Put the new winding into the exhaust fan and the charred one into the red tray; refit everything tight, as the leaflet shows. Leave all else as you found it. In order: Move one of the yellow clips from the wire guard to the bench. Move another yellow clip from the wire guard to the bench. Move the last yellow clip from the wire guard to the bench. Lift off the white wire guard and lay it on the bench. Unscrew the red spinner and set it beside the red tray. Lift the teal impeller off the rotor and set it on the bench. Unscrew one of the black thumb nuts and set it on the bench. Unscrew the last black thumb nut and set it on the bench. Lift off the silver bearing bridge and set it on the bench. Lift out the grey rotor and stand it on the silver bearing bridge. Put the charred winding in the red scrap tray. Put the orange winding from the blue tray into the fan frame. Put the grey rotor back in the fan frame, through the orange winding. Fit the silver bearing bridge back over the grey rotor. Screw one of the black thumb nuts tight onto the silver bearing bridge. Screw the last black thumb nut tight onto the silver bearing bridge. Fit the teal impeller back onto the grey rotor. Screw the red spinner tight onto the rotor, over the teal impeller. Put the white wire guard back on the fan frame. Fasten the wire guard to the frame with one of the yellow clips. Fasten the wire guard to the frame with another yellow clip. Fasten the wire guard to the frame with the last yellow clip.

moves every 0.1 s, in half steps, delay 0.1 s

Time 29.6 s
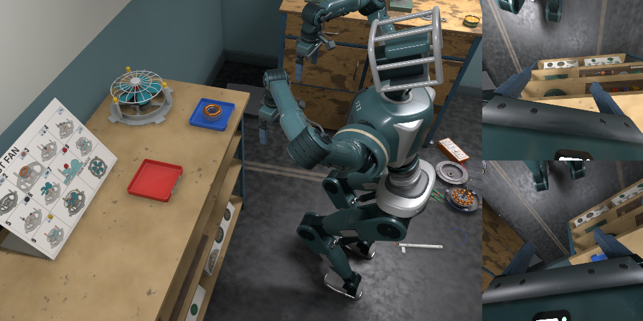C549 R555713538500600500444500417110e613671583 L521734482500600501444501417110e537676408

hold
R500496500 L500496500
R500488500e500488500 L500488500e500488500
R500474500e500472500 L500474500e500472500
R500462500e500460500 L500462500e500460500
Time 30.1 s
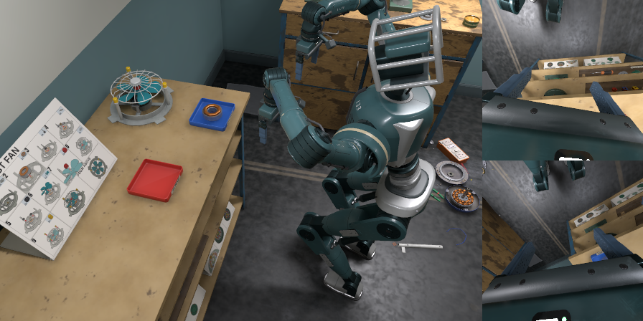C549 R555711538500600500444500417110e613671583 L521732482500600501444501417110e537675408

R500452500e500456500 L500452500e500456500
R500446500e499454497 L500446500e502454501
R500448500e499454497 L500448500e503454499
R500454500e500456500 L500454500e502456501
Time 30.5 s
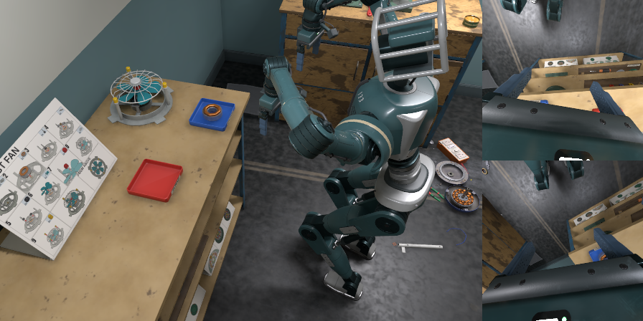C549 R555701538500600500444500417110e613662583 L521722482500600501444501417110e537666408

R500456500e500456500 L500456500e500456500
R500458500e500456500 L500456500e500456500
R500458500e500456500 L500456500e500456500
R500458500e500456500 L500458500e500456500
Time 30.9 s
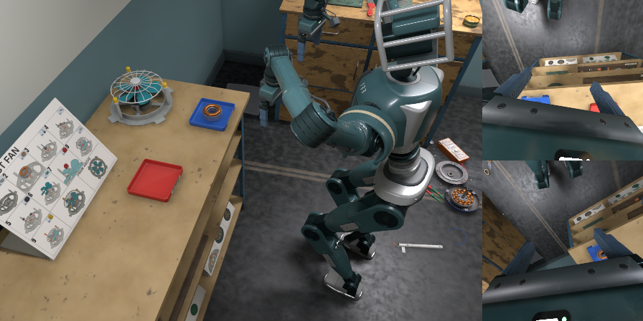C549 R555692538500600500444500417110e613652582 L521713482500600501444501417110e537657408

R500458500e500456500 L500458500e500456500
R500458500e499458502 L500460500e500458500
R500458500e500458500 L500458500e500458500
R500460500e500458500 L500460500e500458500
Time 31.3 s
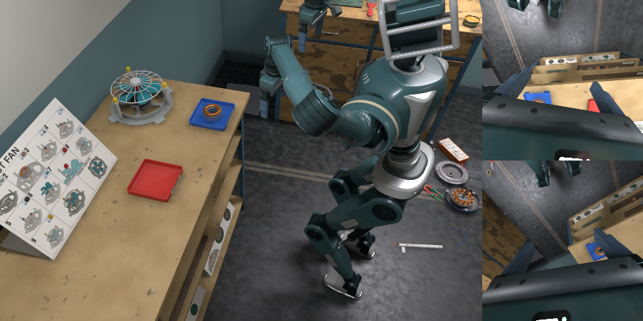C549 R555683538500600500444500417110e613643582 L521704482500600501444501417110e537648408

R500458500e500458500 L500458500e500458500
R500460500e499458502 L500460500e498458499
R500466500e501458503 L500466500e496458500
R500478500e501468503 L500478500e497468501
